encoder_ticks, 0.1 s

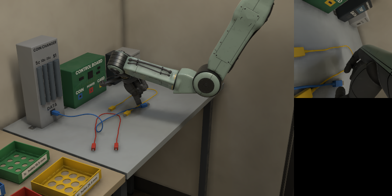R joints 0 18 84 -45 -107 53, 544 -141 33, -40 -13 -91, 29 -96 0, 24, tips 22 26 129, 22 86 130, 8 53 89, -14 48 80. Torso joints 726. Camera 46 1352 782, 27 -86 -42, -95 -30 0
2048,2254,3000,1536,831,2652,24,22,26,129,22,86,130,8,53,89,-14,48,80,726

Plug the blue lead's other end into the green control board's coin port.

2053,2241,2985,1542,845,2677,19,22,30,129,22,81,130,8,52,89,-14,48,80,726
